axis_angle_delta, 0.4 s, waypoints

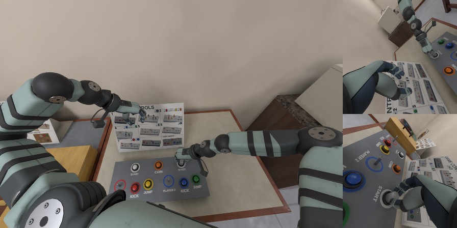R 342 29 896, 0 0 -100, -5 100 0, 16, tips 13 24 104, 20 52 105, 5 52 105, -8 37 47. L 368 246 1132, 0 0 -100, -64 77 0, 34, tips 13 -16 105, 20 -62 106, 5 -62 106, -8 -34 55. Base. Head 16 49. Camera 129 23 1519, 63 18 -76, 28 -96 0

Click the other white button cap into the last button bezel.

right position: 0.0 0.0 -1.0; gripper: 0.1; thumb: 0.1 1.9 -0.6; index: -0.1 -0.9 -0.3; middle: 0.0 -0.9 -0.4; ring: 0.0 0.0 0.0
left position: 0.0 0.0 0.0; gripper: 3.4; thumb: 0.0 0.0 0.0; index: 0.0 -0.1 0.0; middle: 0.0 0.0 0.0; ring: 0.0 0.0 0.0
base: 0.0 0.0 0.0
head: -0.1 0.0
